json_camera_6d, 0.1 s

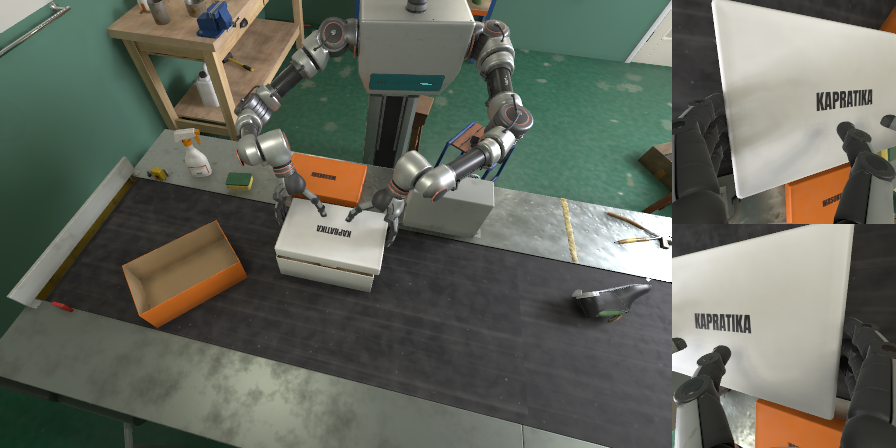R -105 -28 1035, 28 81 51, -94 11 34, 118, tips 0 -69 145, 23 67 147, 0 67 146, -23 68 146. L 102 13 1008, -43 68 60, -88 -47 -10, 117, tips 0 68 145, 23 -67 146, 0 -67 146, -23 -67 146. Base. Camera 1038, 0 -56 -83
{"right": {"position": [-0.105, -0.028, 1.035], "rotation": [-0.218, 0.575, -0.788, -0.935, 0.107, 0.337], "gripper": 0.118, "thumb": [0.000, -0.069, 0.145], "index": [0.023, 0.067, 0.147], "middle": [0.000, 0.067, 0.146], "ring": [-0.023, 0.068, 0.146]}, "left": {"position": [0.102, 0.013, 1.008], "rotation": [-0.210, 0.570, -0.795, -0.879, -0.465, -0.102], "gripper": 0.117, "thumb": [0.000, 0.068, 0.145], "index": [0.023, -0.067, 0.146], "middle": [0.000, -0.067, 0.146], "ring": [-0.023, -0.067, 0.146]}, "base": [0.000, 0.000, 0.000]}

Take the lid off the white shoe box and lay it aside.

{"right": {"position": [-0.059, -0.019, 1.029], "rotation": [-0.216, 0.575, -0.790, -0.933, 0.118, 0.341], "gripper": 0.103, "thumb": [0.000, -0.069, 0.145], "index": [0.023, 0.060, 0.148], "middle": [0.000, 0.061, 0.148], "ring": [-0.023, 0.059, 0.148]}, "left": {"position": [0.140, 0.020, 1.003], "rotation": [-0.211, 0.571, -0.793, -0.873, -0.476, -0.110], "gripper": 0.102, "thumb": [0.000, 0.068, 0.145], "index": [0.023, -0.060, 0.148], "middle": [0.000, -0.059, 0.148], "ring": [-0.023, -0.061, 0.148]}, "base": [0.000, 0.000, 0.000]}
